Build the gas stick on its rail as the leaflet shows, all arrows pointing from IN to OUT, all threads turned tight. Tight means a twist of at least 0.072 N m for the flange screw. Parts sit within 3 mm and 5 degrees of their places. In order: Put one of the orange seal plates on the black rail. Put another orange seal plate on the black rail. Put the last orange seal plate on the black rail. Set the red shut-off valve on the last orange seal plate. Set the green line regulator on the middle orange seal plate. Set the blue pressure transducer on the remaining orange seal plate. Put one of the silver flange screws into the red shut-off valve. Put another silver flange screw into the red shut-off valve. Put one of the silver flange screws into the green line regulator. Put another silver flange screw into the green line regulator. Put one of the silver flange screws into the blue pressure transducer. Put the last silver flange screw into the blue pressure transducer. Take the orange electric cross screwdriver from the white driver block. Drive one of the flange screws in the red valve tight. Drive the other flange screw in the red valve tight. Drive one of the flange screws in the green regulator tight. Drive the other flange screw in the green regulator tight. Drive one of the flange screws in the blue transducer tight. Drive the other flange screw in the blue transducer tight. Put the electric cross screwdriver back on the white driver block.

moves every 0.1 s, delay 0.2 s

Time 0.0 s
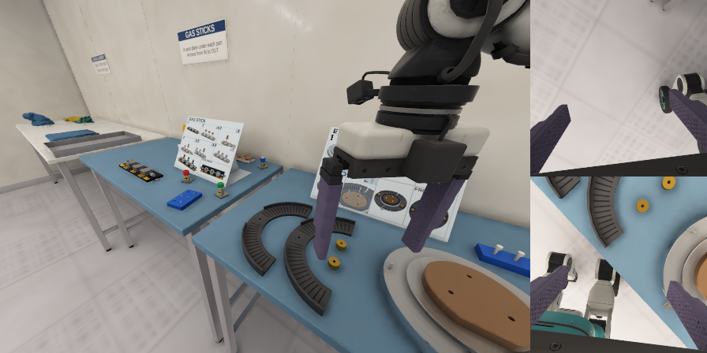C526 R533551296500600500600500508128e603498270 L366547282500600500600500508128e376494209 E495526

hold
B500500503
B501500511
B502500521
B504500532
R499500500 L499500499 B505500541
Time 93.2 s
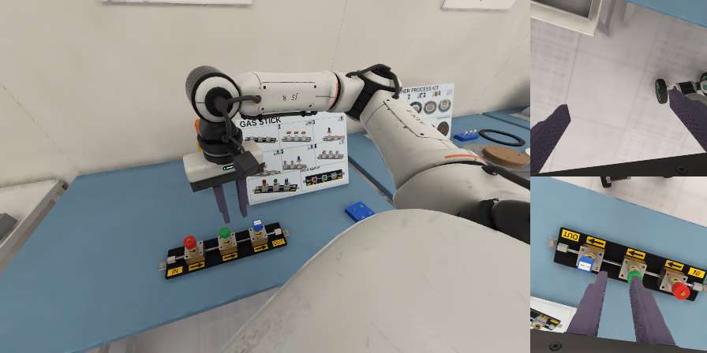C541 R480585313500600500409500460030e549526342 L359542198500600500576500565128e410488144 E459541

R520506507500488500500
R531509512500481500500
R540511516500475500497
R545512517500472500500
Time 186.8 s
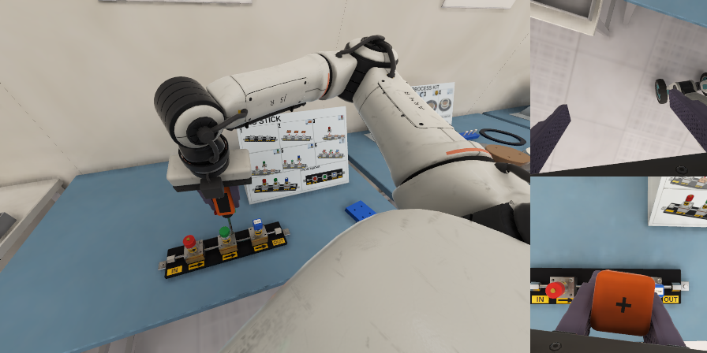C541 R473583321496595530599499514042e540516340 L359540198500600500576500565128e410488145 E459541

hold
hold
R500509501
hold
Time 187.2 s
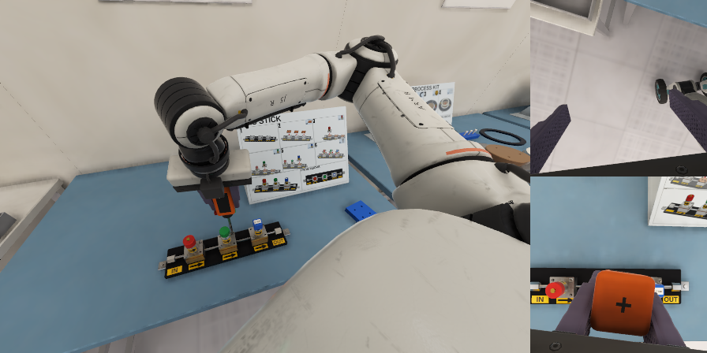C541 R473583321496595530599499514042e540516340 L359540198500600500576500565128e410488145 E459541

hold
hold
hold
hold
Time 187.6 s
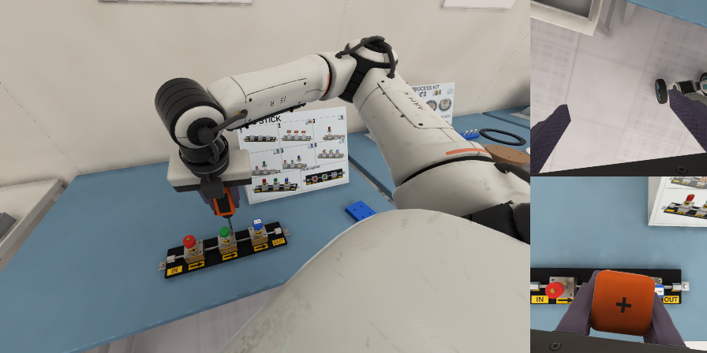C541 R473583321496595530599499514042e540516340 L359540198500600500576500565128e410488145 E459541

R501508500
hold
R500508500
hold
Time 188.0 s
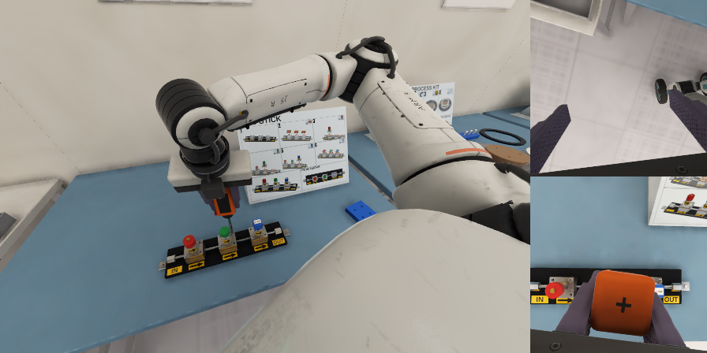C541 R473584321496595530599500514042e540516340 L359540198500600500576500565128e410488145 E459541

hold
hold
R500508500
R500509500
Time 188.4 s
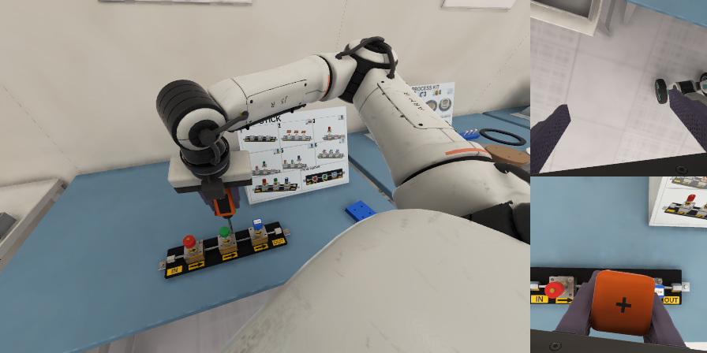C541 R473584321496595530599499515042e540516340 L359540198500600500576500565128e410488145 E459541

hold
hold
hold
R501509500
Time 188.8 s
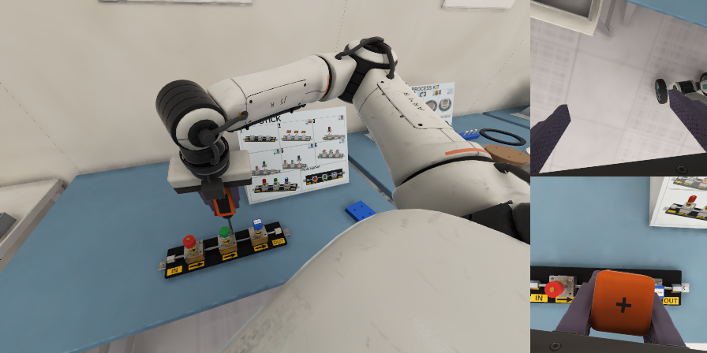C541 R473584321496595530599499516042e540516340 L359540198500600500576500565128e410488145 E459541

hold
hold
R501499501
R503490500
R514485497
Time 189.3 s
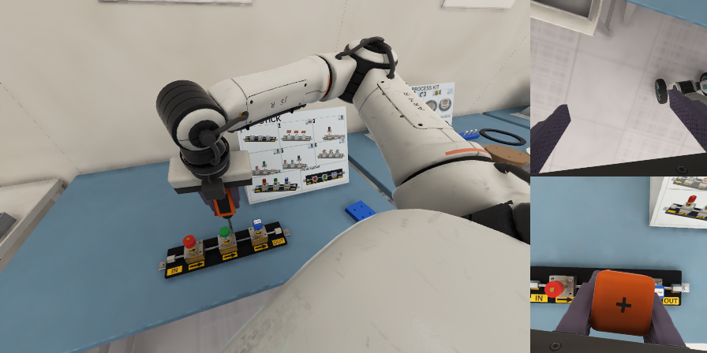C541 R473584321496595530599499516042e540516340 L359540198500600500576500565128e410488145 E459541

R527480494500503500500
R539480490
R535494490
R520508497
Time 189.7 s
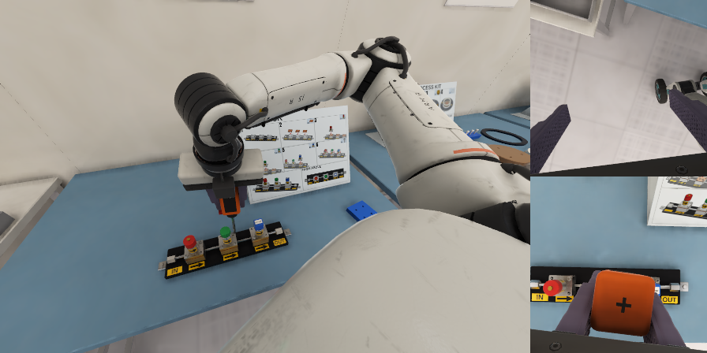C541 R481579319494595529599502514042e549515339 L359540198500600500576500565128e410488145 E459541

R507512499
R502507499
hold
hold
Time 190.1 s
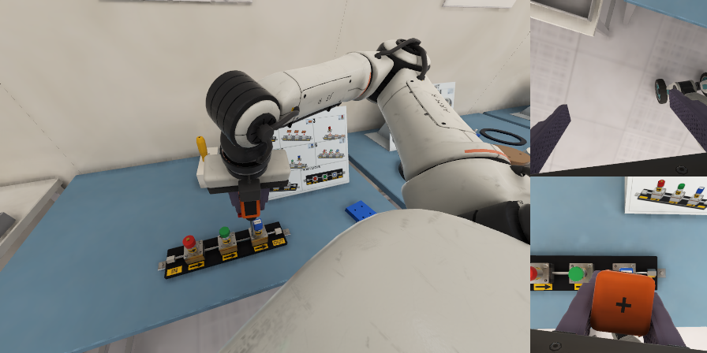C541 R488582317496596529599500513042e553517340 L359540198500600500576500565128e410488144 E459541

hold
R500501500
R500504500
R500506499
R500507500
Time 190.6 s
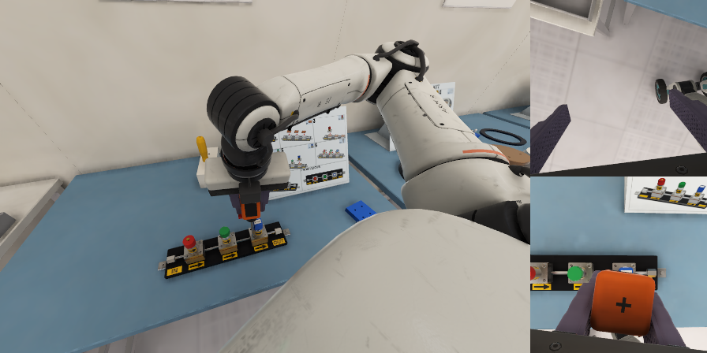C541 R488583317496596529599500513042e553517340 L359540198500600500576500565128e410488145 E459541

R500508500
hold
hold
hold
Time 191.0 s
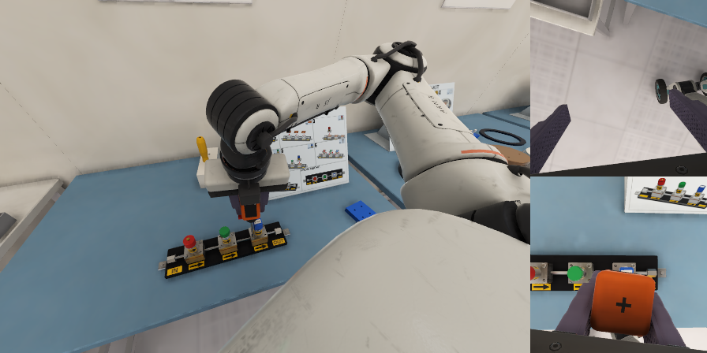C541 R488583317496595530599500513042e553517340 L359541198500600500576500565128e410488145 E459541

hold
hold
hold
hold
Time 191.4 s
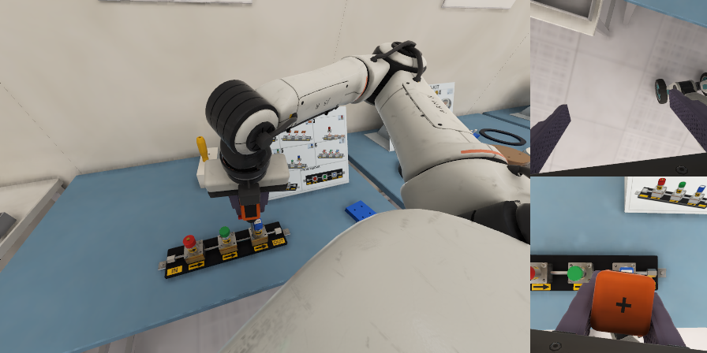C541 R488583317496595530599500513042e553517340 L359540198500600500576500565128e410488145 E459541

hold
R501508500
hold
hold
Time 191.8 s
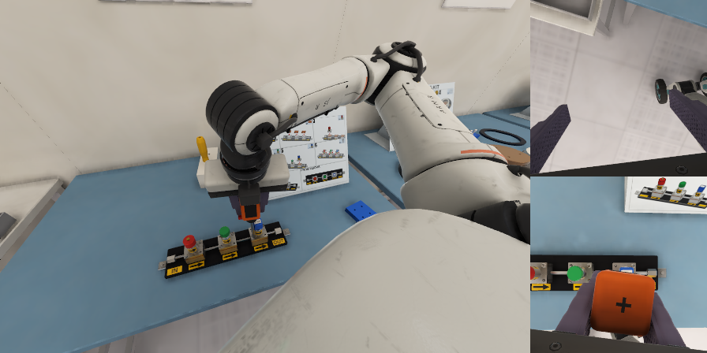C541 R488583317496595530599500513042e553517340 L359540198500600500576500565128e410488145 E459541

hold
hold
hold
R500508501
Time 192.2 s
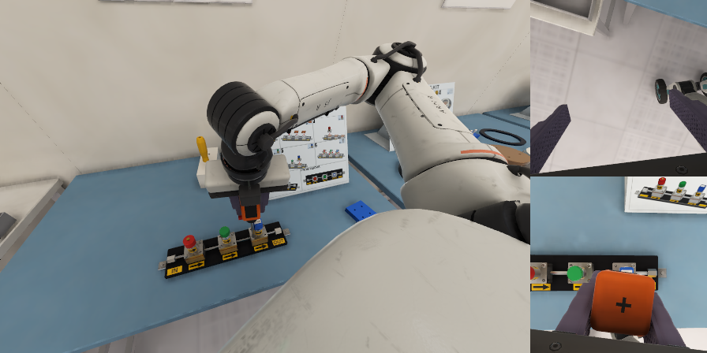C541 R488583317496595530599500513042e553517340 L359540198500600500576500565128e410488145 E459541

hold
hold
hold
R501507500
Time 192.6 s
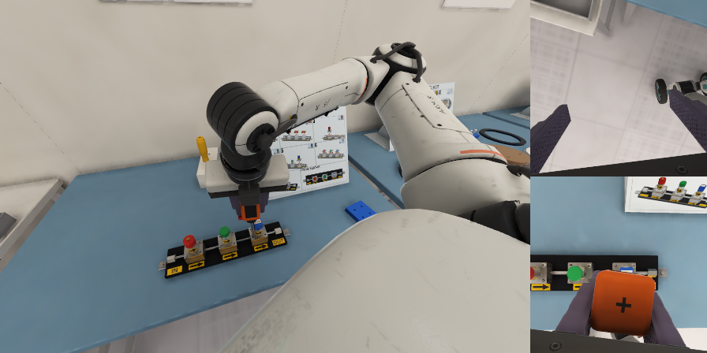C541 R488583318496595530599500513042e553518340 L359540198500600500576500565128e410488145 E459541

hold
hold
R500507500
hold
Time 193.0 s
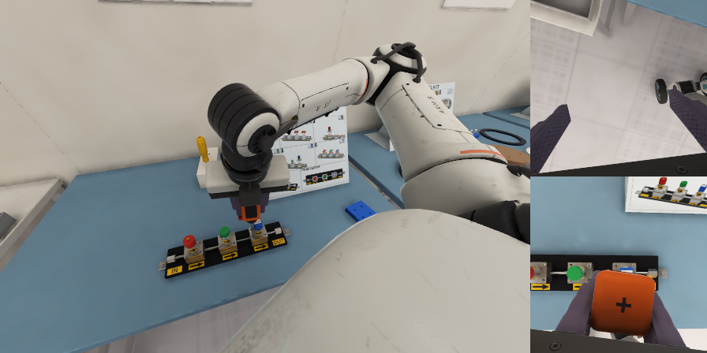C541 R488584317496595530599500514042e553518340 L359540198500600500576500565128e410488145 E459541

hold
hold
hold
hold
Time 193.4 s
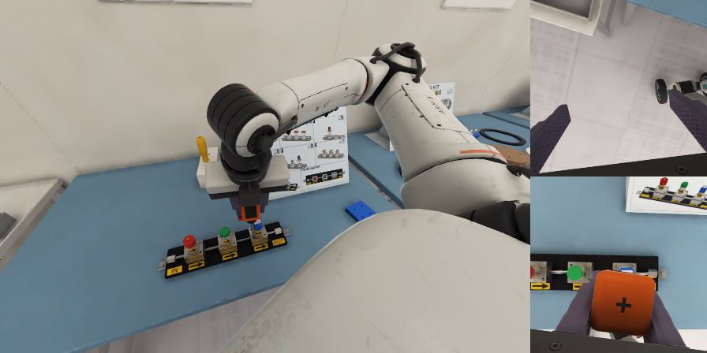C541 R488584317496595530599499515042e553518340 L359540198500600500576500565128e410488145 E459541

hold
hold
R501498500
R501488500
R501472500
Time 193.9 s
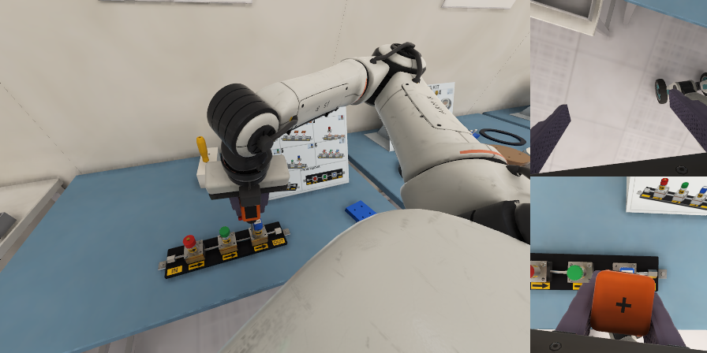C541 R488584317496595530599499515042e553518340 L359540198500600500576500565128e410488145 E459541

R502455501
R506456506
R512476518
R514497524
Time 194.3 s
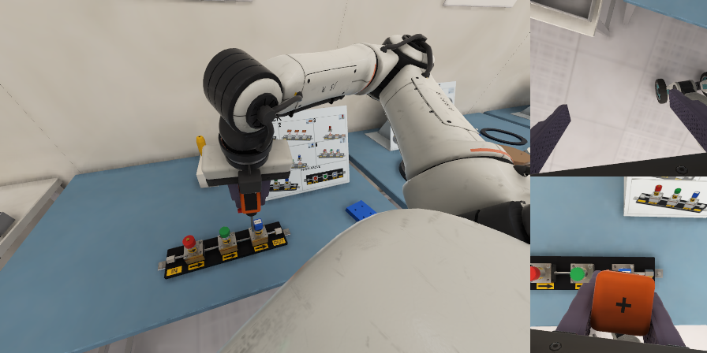C541 R489572318496596529599500513042e556513339 L359540198500600500576500565128e410488145 E459541

R514513522
R508524511e516513500
R502528503e506509501
R500524500
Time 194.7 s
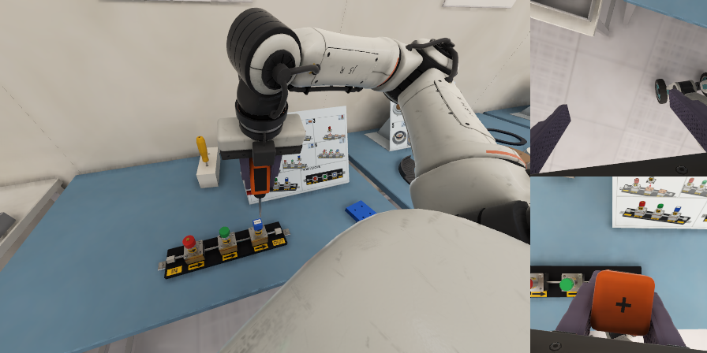C541 R495572327496596529599500513042e566518337 L359540198500600500576500565128e410488145 E459541

R500516499
R500507499
hold
R500499500
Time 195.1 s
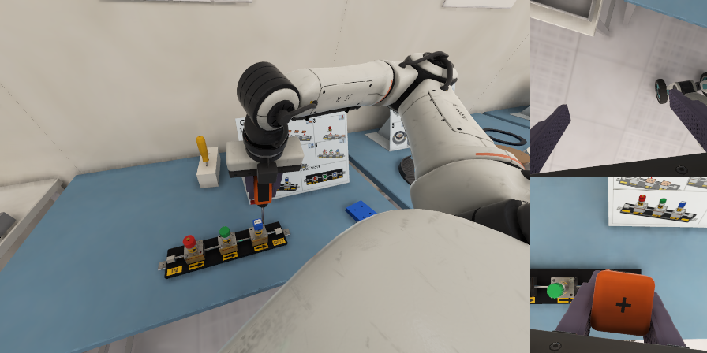C541 R495582327496596529599500513042e566521338 L359540198500600500576500565128e410488145 E459541

hold
R500500500
R500502500
R499505500
R500506500
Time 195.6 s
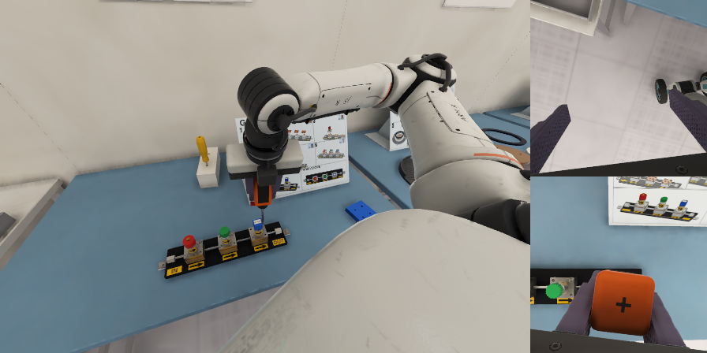C541 R495582327496596529599500513042e566521338 L359540198500600500576500565128e410488145 E459541

R500507500
hold
R500508501
hold
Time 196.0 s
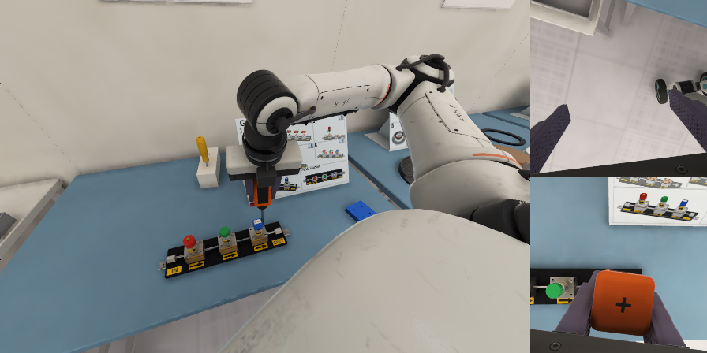C541 R495583327496595530599500513042e566522339 L359540198500600500576500565128e410488145 E459541

hold
hold
R500508500
R500509500
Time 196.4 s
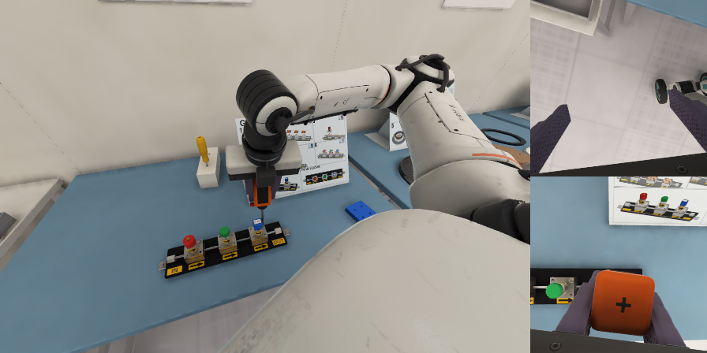C541 R495583327496596529599500513042e566522339 L359540198500600500576500565128e410488145 E459541

hold
hold
R500508501
hold
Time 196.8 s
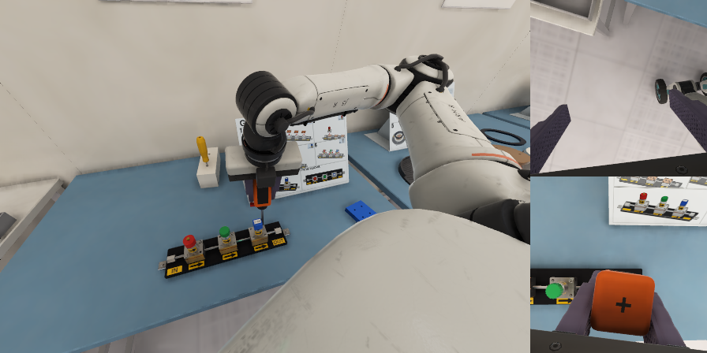C541 R495583327497595530599499513042e565522339 L359540198500600500576500565128e410488145 E459541

hold
R500508501
hold
hold
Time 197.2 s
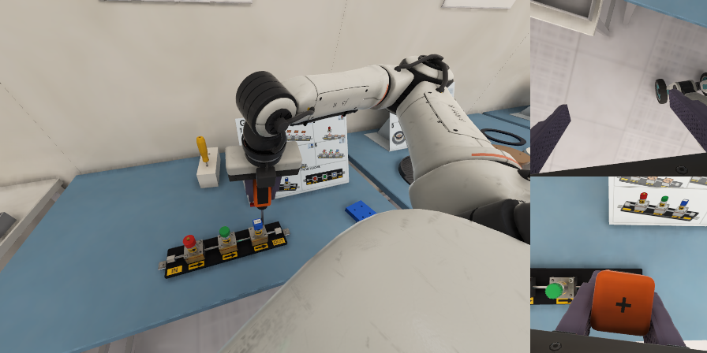C541 R495583327497596529599499513042e566522339 L359540198500600500576500565128e410488145 E459541

R500508500
hold
R500508500500499501500
hold
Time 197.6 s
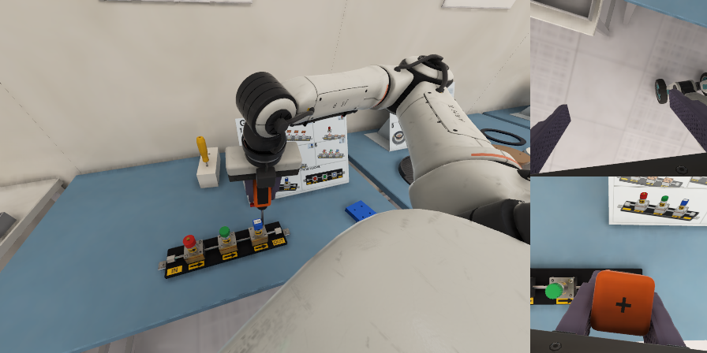C541 R495583327497595530599499513042e565522339 L359540198500600500576500565128e410488145 E459541

R500508501
hold
hold
hold
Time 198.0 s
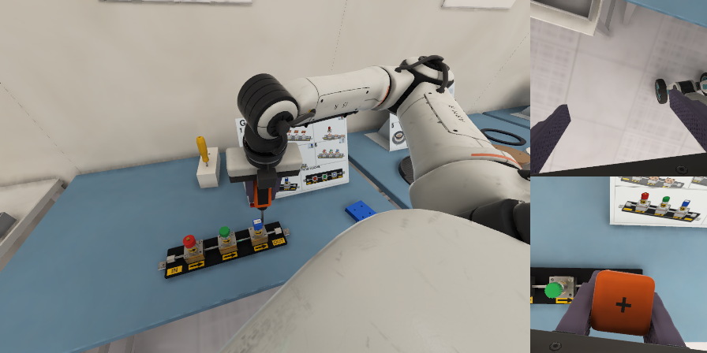C541 R495583327496595530599500515042e566522339 L359540198500600500576500565128e410488145 E459541

hold
hold
R501508500
R501508500500503501500
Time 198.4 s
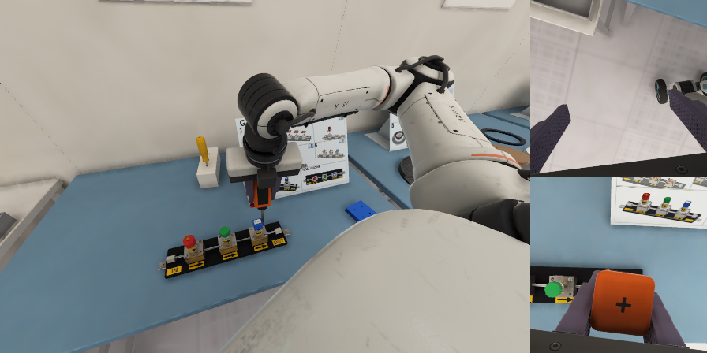C541 R495583327496595529599499516042e566522339 L359540198500600500576500565128e410488145 E459541

hold
hold
R500498501
R500487501
R500468501
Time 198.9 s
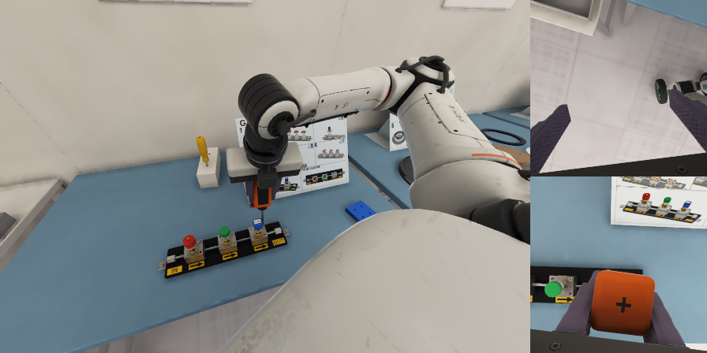C541 R495583327496595530599500516042e566522339 L359540198500600500576500565128e410488145 E459541

R500448500
R500442495
R500450499e496476494
R500452501e499470490
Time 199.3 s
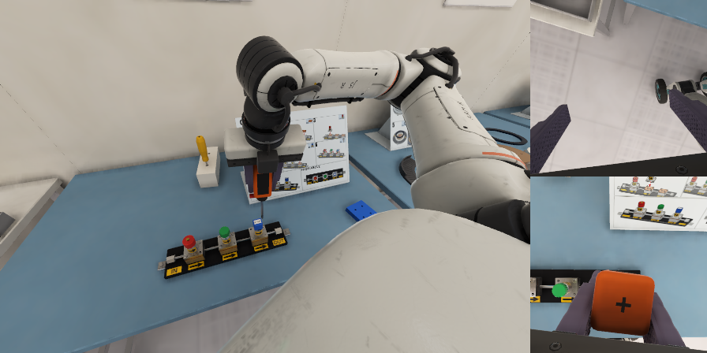C541 R495566327495595530599501514042e566516337 L359540198500600500576500565128e410488145 E459541

R500458500e502468487
R500489499e503484492
R500521500e504505501
R500529501e502511504
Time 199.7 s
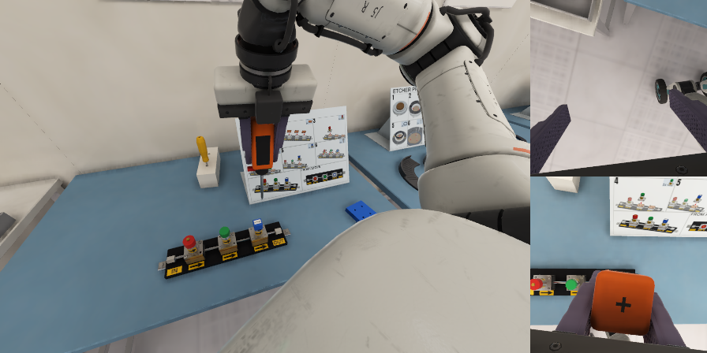C541 R495551327495595529599501514042e566505333 L359540198500600500576500565128e410488145 E459541

R500519500e502508503
R500509499e501503501
R500502499
hold
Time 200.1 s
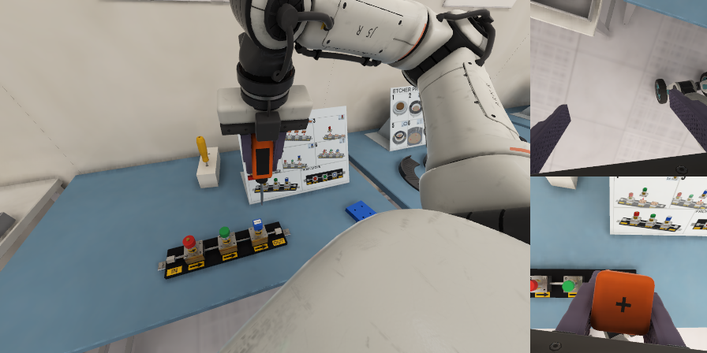C541 R495561327496595529599500514042e567509334 L359540198500600500576500565128e410488145 E459541

hold
hold
B502500500
B510500500
B524500500
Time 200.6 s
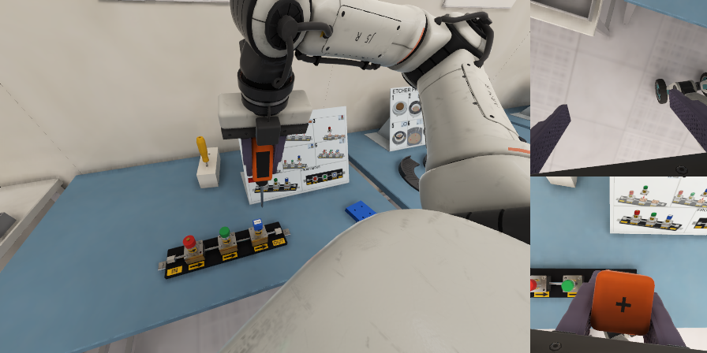C541 R495561327496595529599500514042e567509334 L359540198500600500576500565128e410488145 E459541

B538500500
B545500500
B543500500
B532500500
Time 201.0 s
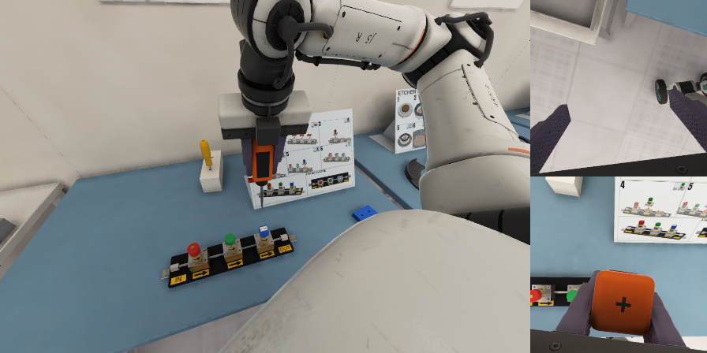C541 R495561327495595530599500514042e565509336 L359540198500600500576500565128e408488147 E459541

B515500500
hold
hold
hold
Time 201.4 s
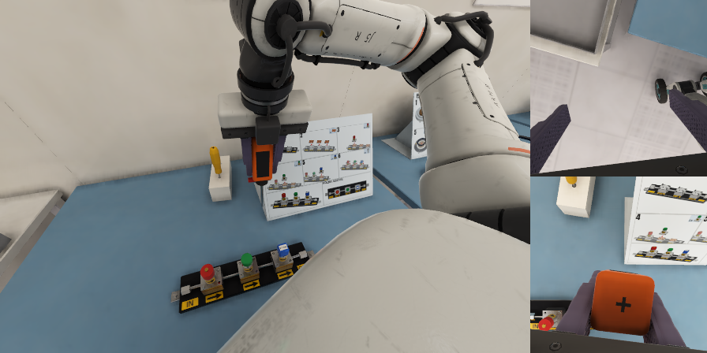C541 R495561327496596529599500514042e568509333 L359541197500600500576500565128e410488144 E459541

hold
hold
hold
R500488500
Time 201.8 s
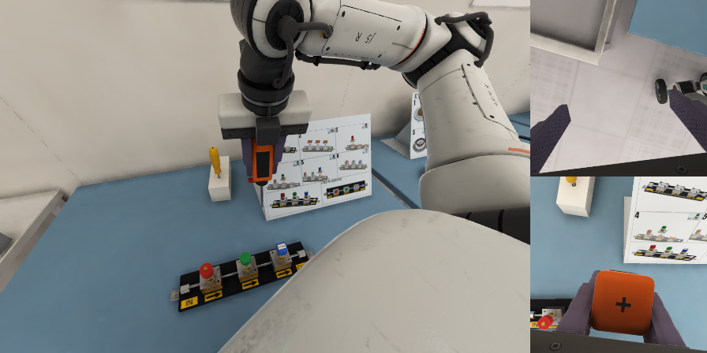C541 R495561327496595529599500514042e567509334 L359541197500600500576500565128e410488144 E459541

R499475501
R496462505
R492454511e495474489
R487455520e494468485
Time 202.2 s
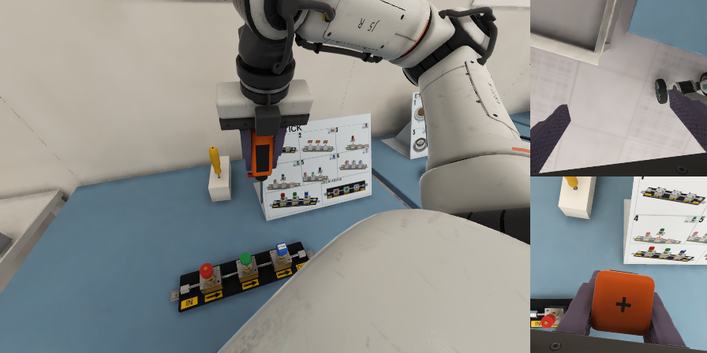C541 R494551328496596529599500514042e566506333 L359540198500600500576500565128e410488145 E459541

R482460527e489471486
R478470535e483479491
R474479541e477487496
R472488544e473495501
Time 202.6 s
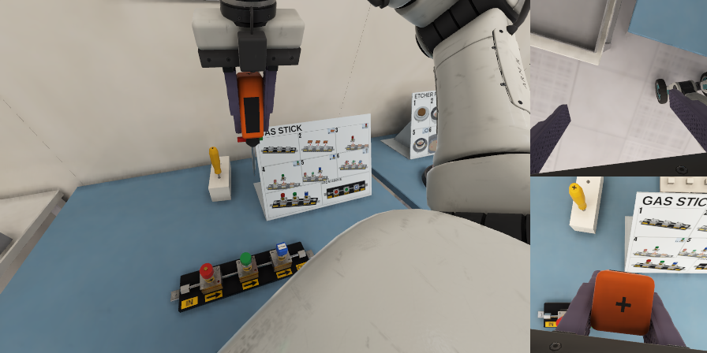C541 R488536338496596528599500514042e561494328 L359541198500600500576500565128e410488145 E459541

R470495545e470499503
R470499545e467501503
R470500546e464503502
R470501546e461504501
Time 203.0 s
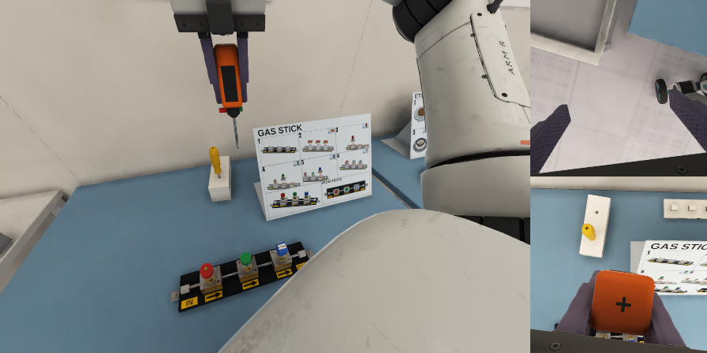C541 R476531357496596528599500514042e547492329 L359540198500600500576500565128e410488144 E459541

R470503545e457506498
R471508543
R473515541
R476525537
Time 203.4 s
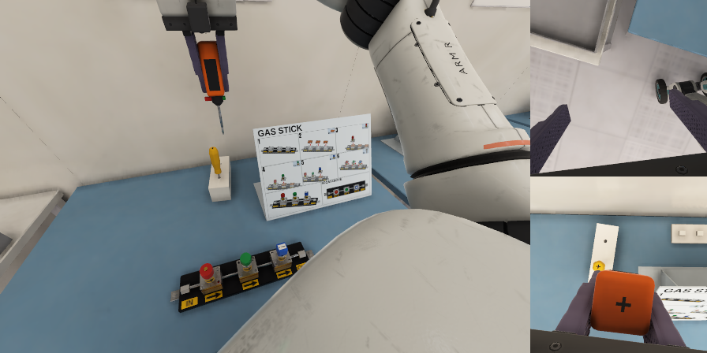C541 R464532377496596528599500514042e527495328 L359541198500600500576500565128e410488144 E459541

R478535533
R483544525
R489549517
R495549509
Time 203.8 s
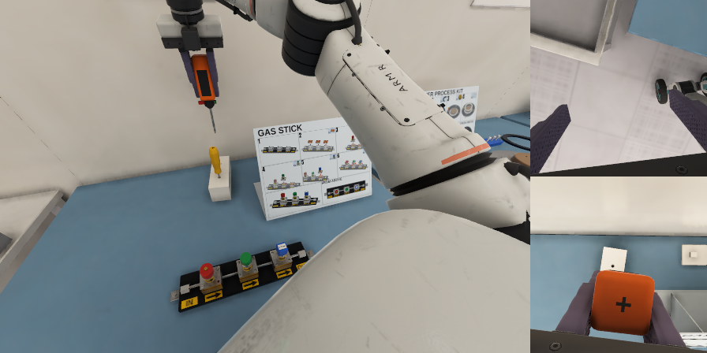C541 R454544392496596529599500514042e510506327 L359540198500600500576500565128e410488144 E459541

R498546503
R499536500
R500524499
R500511499
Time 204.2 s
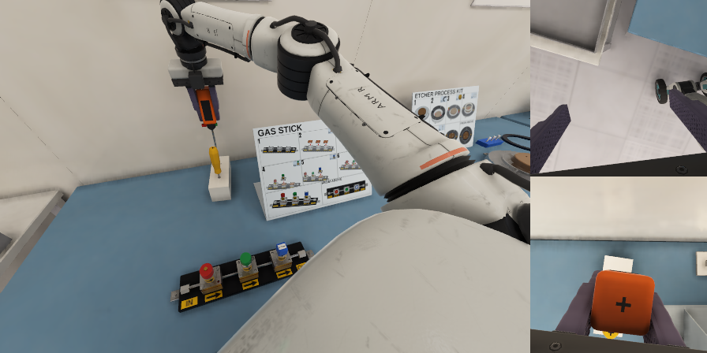C541 R451567396496595530599500514042e515513332 L359540197500600500576500565128e410488144 E459541

R500502499
R500499499
hold
R500500500
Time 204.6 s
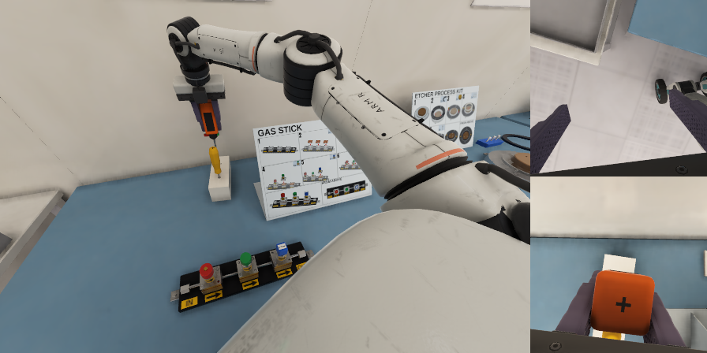C541 R452570396496595529599500514042e516514333 L359540198500600500576500565128e410488145 E459541

R501506500
R503513501
R503515501
R501514501
R500512500
